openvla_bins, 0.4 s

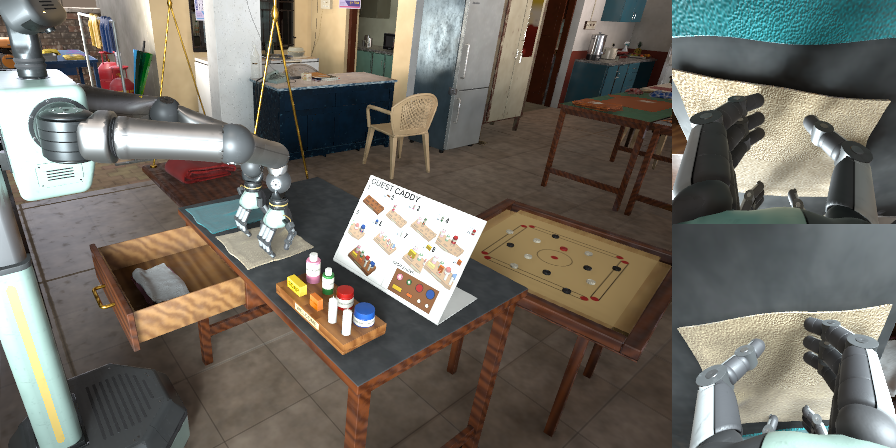R -191 78 1481, -6 90 42, -80 21 -57, 44, tips 0 -32 145, 23 31 146, 0 30 147, -23 31 146. L -291 14 1601, -5 90 43, 80 -22 56, 45, tips 0 32 145, 23 -31 147, 0 -31 146, -23 -31 147. Base. Camera 1565, 4 -89 -45

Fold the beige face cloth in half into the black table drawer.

130 130 129 128 128 128 92 128 128 128 128 128 128 128 128 128 128 128 128 128 129 130 128 128 128 91 128 128 128 128 128 128 128 128 128 128 128 128 128 128 128
